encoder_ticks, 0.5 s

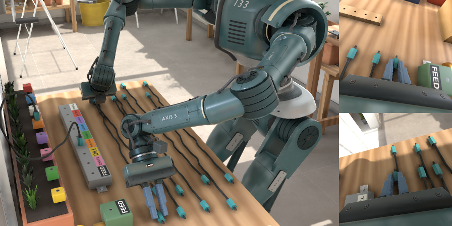R joints 92 16 -127 80 78 -96 -24, 494 -242 20, 1 -71 -70, -100 0 -1, 14. L joints 81 42 -108 85 55 -99 -40, 494 388 16, 0 71 -71, 100 0 0, 14. Torso joints 361. Base. Camera 767 1131 688, -33 -82 -46, -93 37 0
3095,2228,606,2956,2938,958,1776,14,2967,2520,815,3011,2672,920,1592,14,361,0,0,2048

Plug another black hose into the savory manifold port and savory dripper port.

3163,2279,640,3010,2974,966,1827,0,3014,2565,877,3069,2725,900,1622,0,360,0,0,2048
